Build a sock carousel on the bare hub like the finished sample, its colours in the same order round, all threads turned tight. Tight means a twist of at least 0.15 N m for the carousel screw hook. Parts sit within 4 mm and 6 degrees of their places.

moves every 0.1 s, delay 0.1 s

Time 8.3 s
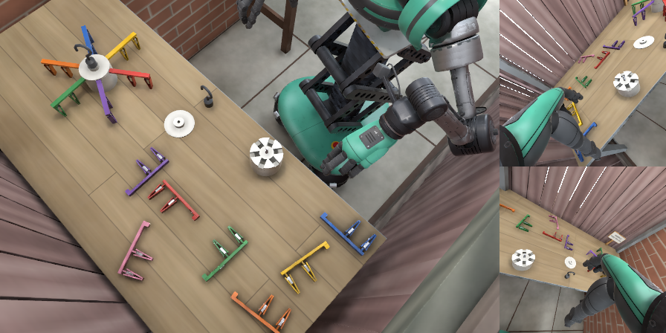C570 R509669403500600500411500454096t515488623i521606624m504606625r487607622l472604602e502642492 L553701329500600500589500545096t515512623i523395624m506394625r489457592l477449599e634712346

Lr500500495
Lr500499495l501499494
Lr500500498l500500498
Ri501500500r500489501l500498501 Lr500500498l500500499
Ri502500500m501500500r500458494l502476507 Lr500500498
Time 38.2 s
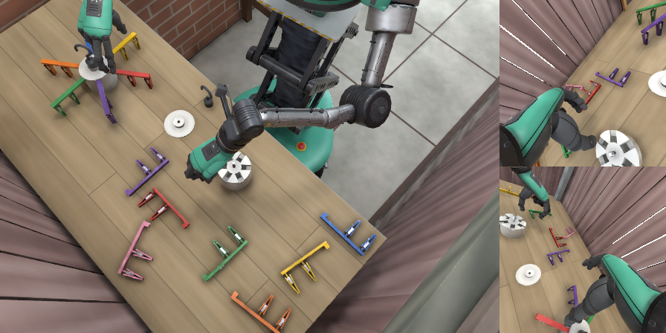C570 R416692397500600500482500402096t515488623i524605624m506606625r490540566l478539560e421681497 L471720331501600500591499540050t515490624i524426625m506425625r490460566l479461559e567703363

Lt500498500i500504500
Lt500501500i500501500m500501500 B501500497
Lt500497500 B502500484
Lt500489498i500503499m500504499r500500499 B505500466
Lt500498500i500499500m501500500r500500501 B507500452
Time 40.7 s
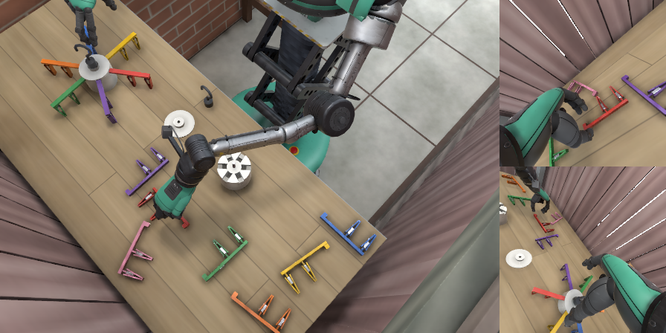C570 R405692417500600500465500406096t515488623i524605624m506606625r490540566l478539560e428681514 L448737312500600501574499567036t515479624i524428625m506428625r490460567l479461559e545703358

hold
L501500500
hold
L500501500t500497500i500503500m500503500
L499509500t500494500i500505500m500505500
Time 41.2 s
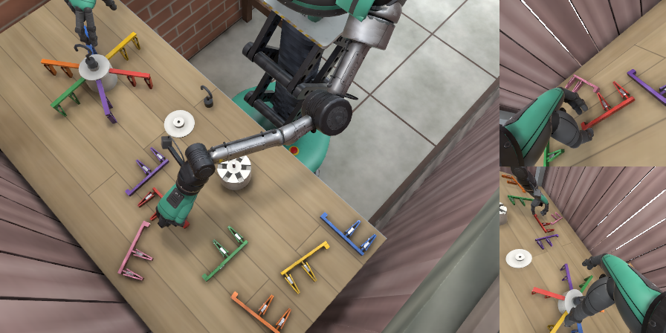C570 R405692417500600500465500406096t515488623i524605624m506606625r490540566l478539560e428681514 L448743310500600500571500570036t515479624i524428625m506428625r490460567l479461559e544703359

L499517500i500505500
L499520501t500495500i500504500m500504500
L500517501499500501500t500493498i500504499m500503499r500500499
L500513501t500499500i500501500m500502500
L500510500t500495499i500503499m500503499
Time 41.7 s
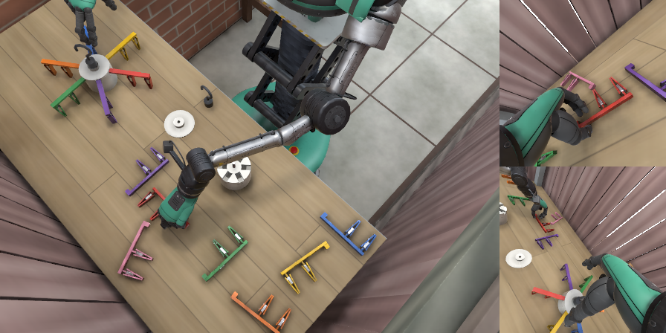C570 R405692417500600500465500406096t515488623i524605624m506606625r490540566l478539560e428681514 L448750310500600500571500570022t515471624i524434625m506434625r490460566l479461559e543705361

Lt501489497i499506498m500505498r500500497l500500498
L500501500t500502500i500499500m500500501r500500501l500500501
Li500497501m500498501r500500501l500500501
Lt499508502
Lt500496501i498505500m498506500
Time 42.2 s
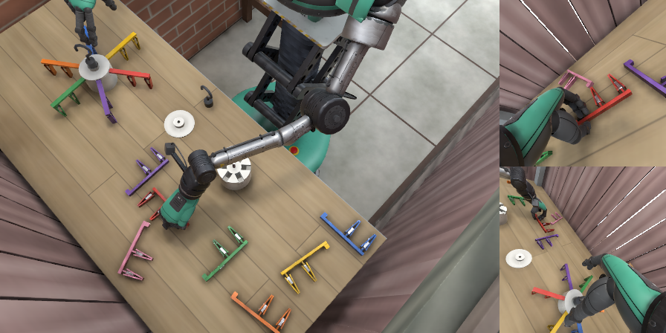C570 R405692417500600500465500406096t515488623i524605624m506606625r490540566l478539560e428681514 L448753310499600499571501570017t515468623i523436625m506436625r490460566l479461559e544706361

Lt501489500i498505500m498506501
Lt501487499i498505500m498506500
Lt501491499i499505500m499503500
Lt501493499m500503499
Lt501491498i500505500m500505499
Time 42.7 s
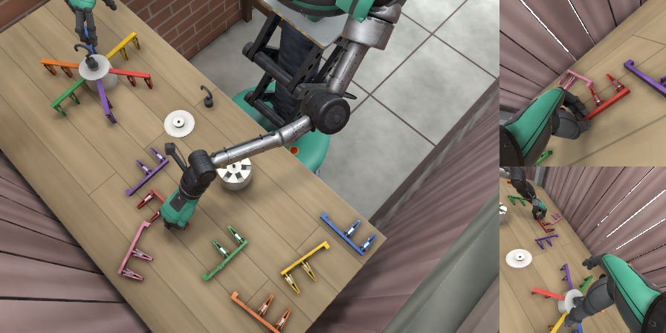C570 R405692417500600500465500406096t515488623i524605624m506606625r490540566l478539560e428681514 L448753310499600499571501570005t516461624i521440626m504441626r490460566l479461560e544706361

Lt501488496i500506499m501507498
Lt501485495i500507499m501508498
Lt501483493i499509497m501509496
Lt500481492i499510496m500510495
Lt500480491m500509495
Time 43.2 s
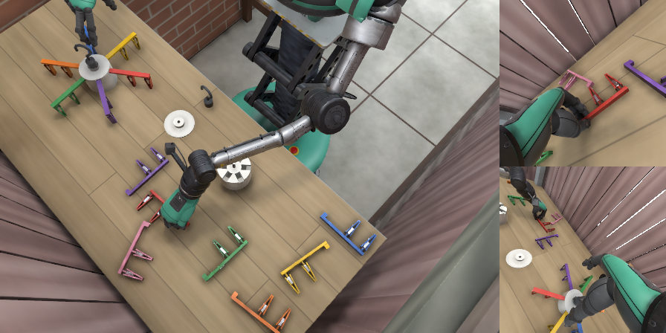C570 R405692417500600500465500406096t515488623i524605624m506606625r490540566l478539560e428681514 L448752310499600499571501570003t516460624i521441627m505442626r490460566l479461560e544706361

hold
hold
R522497483500495504500t500503501i500494501m500497500 L500484500
R544494465500491509500t500508501i500489501m500492500 L502468502502500500500
R556492456500489511500t500512501i500486501m500488500 L511460507511498501500
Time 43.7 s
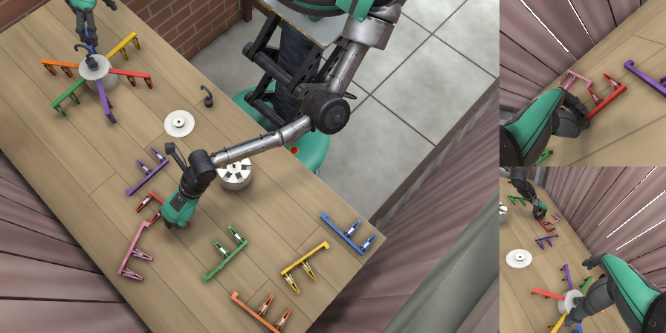C570 R408692415498600500467499405096t515488623i524604625m506606625r490540566l478539560e427681512 L448751310500600499571501570002t516459624i521441626m504443626r490460566l479461560e544706361

R556492456500488511500t500511500i500488500m500488500 L521465514520496502500
R555492457500488511500t500511500i500489500m500488500 L528469520527494503500
R555492457499488510500t500512500i500489500m500488500 L532472525531494503500e518502494
R554492457499488510500t500514500i500489500m500488500 L533474526533494503500e518503495
R554493457499489510500t500512500i500489500m500488500 L534476526533494503500
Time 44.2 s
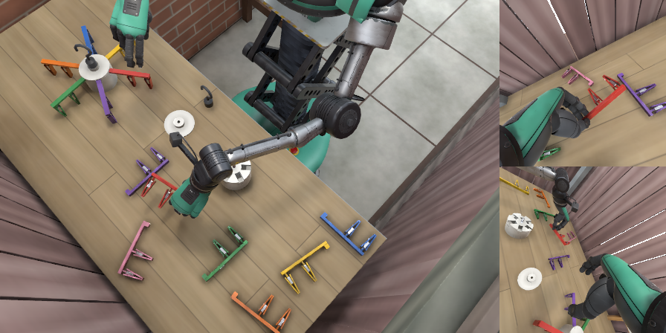C570 R435688392479598498488495401065t515505624i524584626m506588625r490540566l478539560e425685486 L458733319494594533567479572002t517458624i521440626m504442626r490460566l479461560e550705358

R554493457500489511500t500511500i500490500m500488500 L534476526533494503500
R554492457499488511500t500509500i500495500m500495500 L534476526533494503500
R554492458499488510500t500502500i500496500m500495500 L533477527534494503500
R554493458499488510500t500503500m500497500 L533478527534494503500e524510505
R554493458499488510500i500497500m500498500 L533478528533494503500e536507501
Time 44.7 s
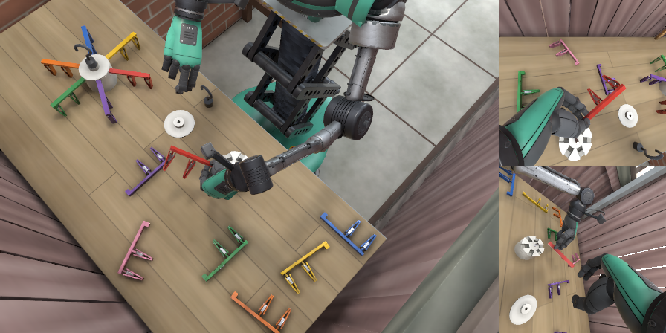C570 R462684369462592491510495401037t515521624i524572626m506574625r490540566l478539560e432680456 L475719334483561577561445557002t517458624i521440626m504442626r490460566l479461560e559710359

R552494458499488510500t501511498i499494499m500495499r500500498l501500498 L534478527533494503500e544504501
R541504461499490509500t500501500i500500499m500499500r500500499l501500500 L534478528533494504500e546505506
R527512466499492507500i500502500 L532479527531495504500e539509514
R512512480499495504500t499496501r500500501l500500501 L520487518521497502500
R502505493 L507494508
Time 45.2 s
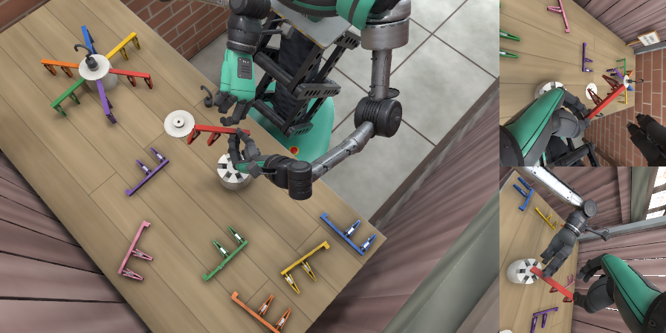C570 R485684348449584483529498404030t515525624i523569625m506570625r490540565l479539559e447673436 L491706349471510595561425526002t517458624i521440626m504442626r490460566l479461560e580714362

hold
L499500500
hold
hold
R491511505505504498500
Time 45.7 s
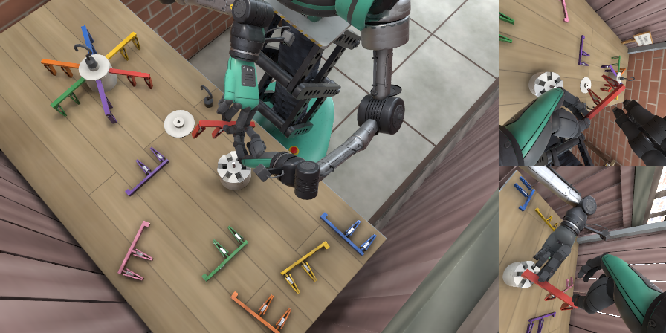C570 R485685346448583481531498405032t515523624i523570625m506570625r490540566l479539560e447673435 L493705350470502595561423521002t517458624i521440626m504442626r490460566l479461560e581715364

R481522509509507497500
R480523507507506497500
R487516504
R493510501
R497507500
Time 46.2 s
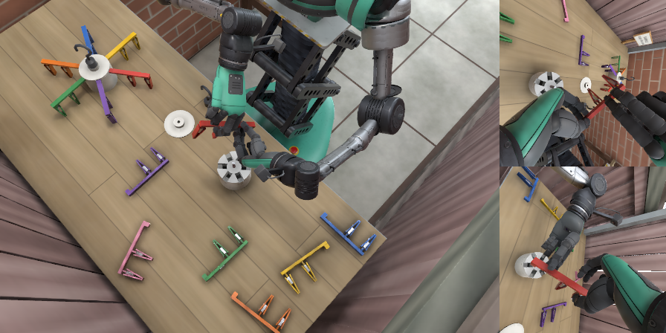C570 R479694349450586492524505403032t515523624i523570625m506570625r490540566l479539560e445676438 L493705350470502595561423521002t517458624i521440626m504442626r490460566l479461560e581715364

R499504500
hold
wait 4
R500499500
hold
hold
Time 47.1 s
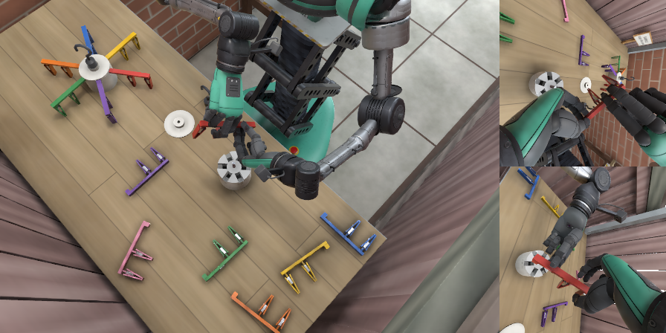C570 R478696349450586492524505403032t515523624i523570625m506570625r490540566l479539560e445677439 L493705350470502595561423521002t517458624i521440626m504442626r490460566l479461560e581715364

R500499501
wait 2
R501497501
R502495502
R502496502
hold
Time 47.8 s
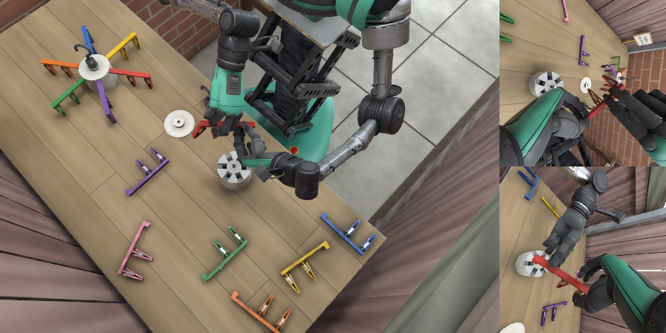C570 R478694349450586492524505403032t515523624i523570625m506570625r490540566l479539560e445677439 L493705350470502595561423521002t517458624i521440626m504442626r490460566l479461560e581715364

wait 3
Rt501508500i498494500m498493500
Rt501512500m498494501
Rm498494501
Ri499494500m500493500
Ri500494500m500494499
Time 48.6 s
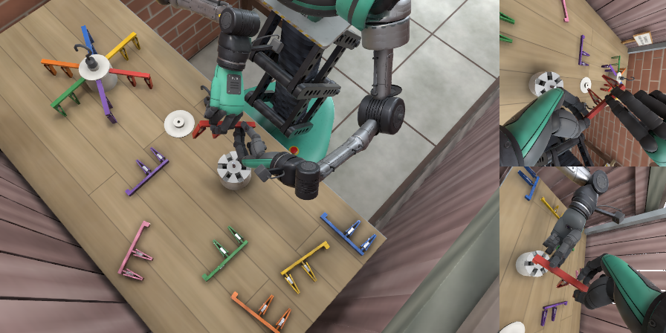C570 R478694350450586492524505403017t516533625i522565625m504564626r490540566l479539560e445677439 L493705350470502595561423521002t517458624i521440626m504443626r490460566l479461560e581715364

hold
Ri500497500
hold
hold
Ri499498499
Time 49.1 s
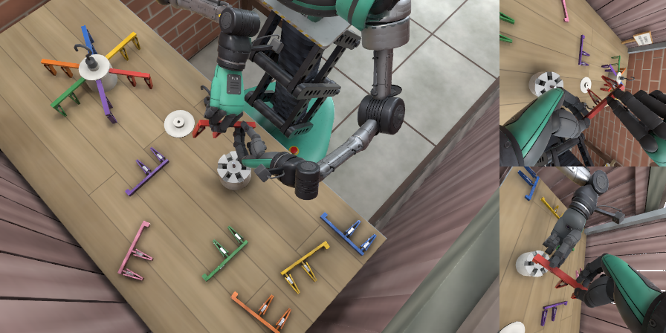C570 R478694350450586492524505403009t516535625i521559626m504559625r490540566l479539560e445677439 L493705350470502595561423521002t517458624i521440626m504443626r490460566l479461560e581715364

Ri499498499
Ri499498499
Rt499497500i503504500m502503500
Rt499493500i503508501m502507500
Rm502506500
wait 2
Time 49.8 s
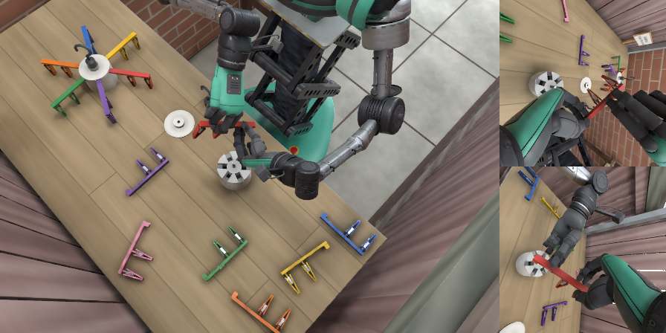C570 R478694350450586492524505403019t515530625i523563626m506564625r490540566l479539560e445677439 L493705350470502595561423521002t517458624i521440626m504443626r490460566l479461560e581715364

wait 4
R500501500
R499503500
hold
hold
hold
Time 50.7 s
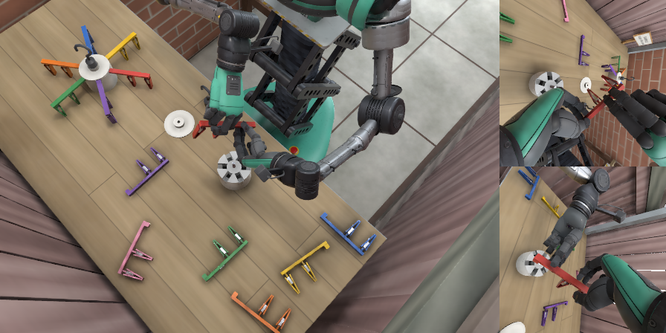C570 R478695349450586492524505403022t515528624i523565626m506565625r490540566l479539560e445677439 L493705350470502595561423521002t517458624i521440626m504443626r490460566l479461560e581715364

Rt501507500i498494500m498493500
hold
hold
Ri499495499
Rt500502499i499494498
Rt500504499i499493497m499498499
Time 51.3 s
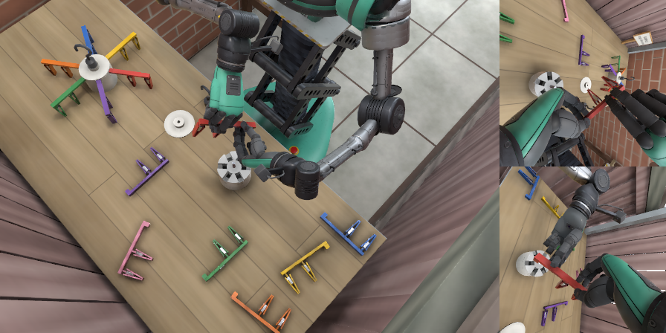C570 R478695349450586492524505403011t516534625i521559626m504559626r490540566l479539560e445677439 L493705350470502595561423521002t517458624i521440626m504443625r490460566l479461560e581715364

Rt499505499i499492497
Rm500499500 Lt496498499m500501500
Rt500500501i500500501m500501500 Lt496497499
Rt500497501i501504502 Lt495495498
Ri501509503m500501500 Lt496490497
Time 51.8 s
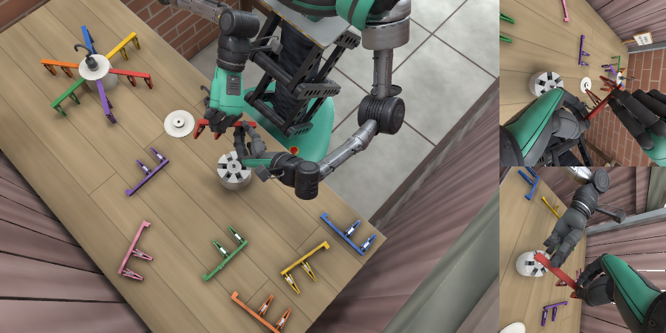C570 R478695349450586492524505403003t515537624i520554624m504558625r490540566l479539560e445677439 L493705350470502595561423521004t516461624i521441626m504443626r490460566l479461560e581715364

Ri502511503 Lt496487495m500500499
Ri502510502 Lt496483494
hold
Ri500501499
R499501500
